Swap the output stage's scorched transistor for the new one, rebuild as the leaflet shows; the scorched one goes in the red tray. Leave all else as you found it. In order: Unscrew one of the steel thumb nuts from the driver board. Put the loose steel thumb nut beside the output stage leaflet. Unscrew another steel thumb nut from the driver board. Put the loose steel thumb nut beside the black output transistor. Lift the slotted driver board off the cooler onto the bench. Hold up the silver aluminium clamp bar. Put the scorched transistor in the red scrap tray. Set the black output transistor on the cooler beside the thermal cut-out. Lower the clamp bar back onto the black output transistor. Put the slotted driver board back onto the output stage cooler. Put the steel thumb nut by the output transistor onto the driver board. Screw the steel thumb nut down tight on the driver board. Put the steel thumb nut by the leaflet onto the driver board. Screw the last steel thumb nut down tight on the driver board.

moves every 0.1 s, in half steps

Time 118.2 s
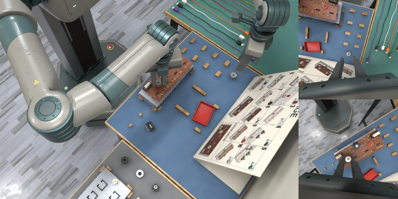C567 R510708355499600500598501517023e446640299 L585704372499600500534500594036e576646456

R499498502501362498500
R499498502501362498500
R499498502501362498500
R497498500501362498500
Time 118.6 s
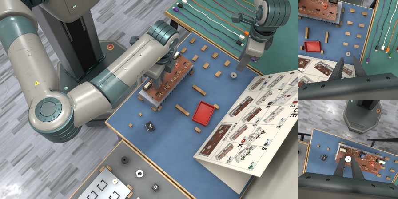C567 R510708355500600500542500591023e446641299 L585704372499600500534500594036e576646456

R497498500501362498500e502508501
R497498500500362500500
R497498500500362500500
R497498500500362500500
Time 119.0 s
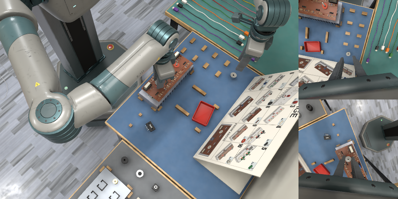C567 R510708355500600500459500591023e446642299 L585704372499600500534500594036e576646456

R497498500500362500500e500504500
R497498500500362500500
R497498500500362500500
R497498500500362500500
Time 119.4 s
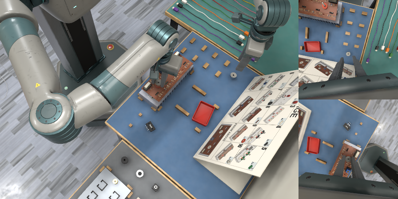C567 R510708355500600500404500528023e446643299 L586704372499600500534500594036e576646456

R497498500500362500500
R497498500500360500500e500502500
R499498502500360500500
R499498502500362500500
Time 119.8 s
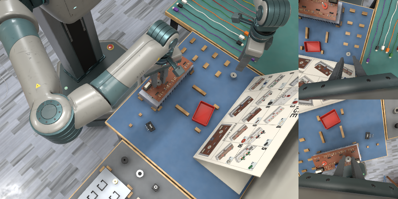C567 R510708355500600500416500445023e446644299 L585704372499600500534500594036e576647456

R499498502500362500500
R497498500500362500500
R497498500500362500500e501504498
R499498502501362498500
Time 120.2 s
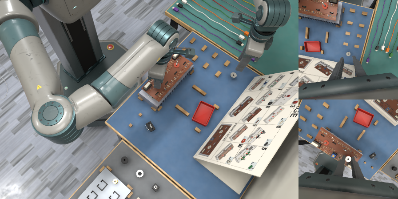C567 R510708355499600500486500401023e446645299 L585704372499600500534500594036e576646456

R499498502501362498500
R499500502500370500500
R499494502500410500500
R499490502500454500500
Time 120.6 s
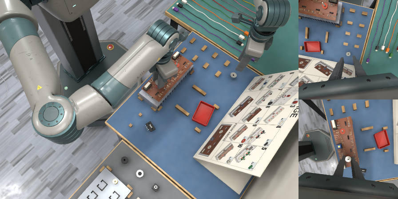C567 R510708355500600500553500415023e447646299 L585704372499600500534500594036e576646456

hold
hold
hold
hold
R497486500
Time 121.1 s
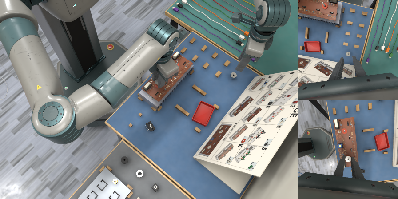C567 R510707355500600500556500417023e446645299 L585704372499600500534500594036e576646456

R497474500
R499470502500502500500
R498474499500506500500 L494498501498504499500
R499476494500520500500 L477498499500518500500
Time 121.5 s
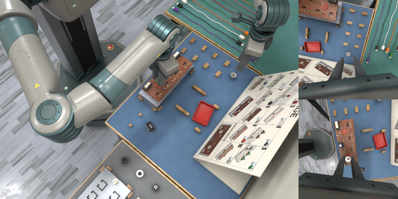C567 R510702354500600500554500416023e447643299 L585704372500600500535500594036e576646456

R500474484500540500500 L456498497500536500500
R499474455500566500500e473478488 L421498494500562500500
R498476421500586500500 L396498491500584500505
R497484394500596500500 L378498490500600500500
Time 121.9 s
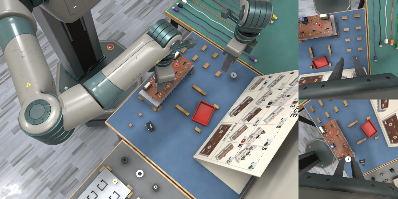C567 R510699348499600500522500402023e442640297 L574704371500600500563500577036e576647455

R499490382500600500500 L372496487500606500511
R499500379498604499500 L371500489500606500500e488502464
R501508383497606500500 L370502491502606501511
R500518396497606500500 L370502491502606501500
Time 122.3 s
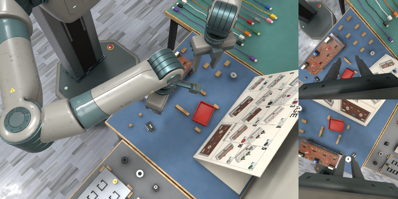C567 R510699324499600501452501413022e433639293 L548704368501600500599499514058e574647450

R500530409497606500500 L370500491502606501511
R500544425497606500500e482518493 L376500490500604500500
R500556438497606500500 L381500492502598501530
R500570453497606500500 L403500495500580503500
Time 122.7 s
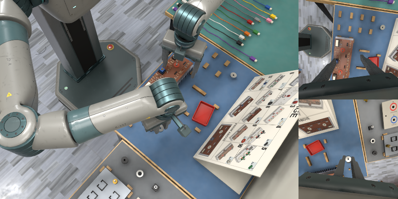C567 R511707310499600501408500461022e428643291 L526705366501600500588499452099e570648439

R500580466498602499500 L430498496500558503500
R500582482498586499500 L462498499499532502500
R499572492498564499500 L483498502500514500500
R500554500498536499500 L495498503500504500500
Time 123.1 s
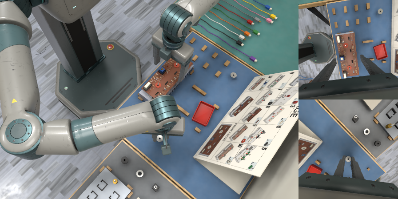C567 R511722306500600500401500510022e427650291 L519705365500600500577500436099e567649434

R497538503500516500500
hold
R499508502
hold
R500500503500500500514
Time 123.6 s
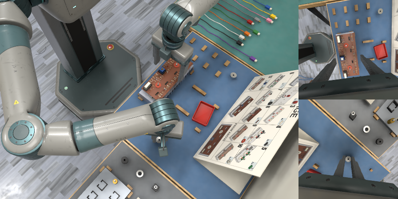C567 R511725306500600501401500514022e427653291 L519705365500600500576500435099e567649434

L500500500
hold
hold
hold
